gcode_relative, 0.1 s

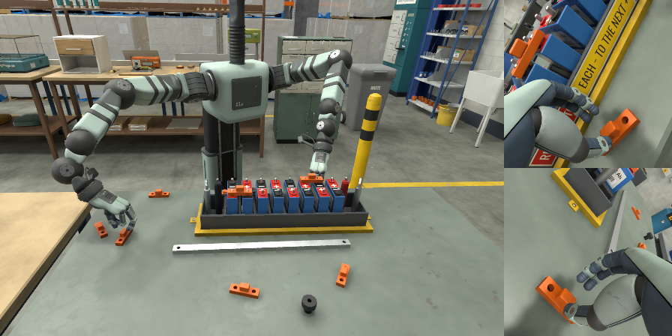R 412 -587 46, 0 0 -100, 60 80 0, 27, tips 13 20 104, 20 59 105, 6 59 105, -8 34 55. L 533 22 47, 1 0 -100, -65 76 0, 28, tips 12 -19 105, 20 -59 105, 5 -60 106, -8 -34 56. Base. Camera 1135 -635 572, -74 49 -47, 54 84 2

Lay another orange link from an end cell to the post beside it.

T1 G91 G1 X0.0 Y-0.4 Z-6.1 A0.0 B0.0 C0.0 S27.7
T2 G91 G1 X0.4 Y-0.1 Z-6.0
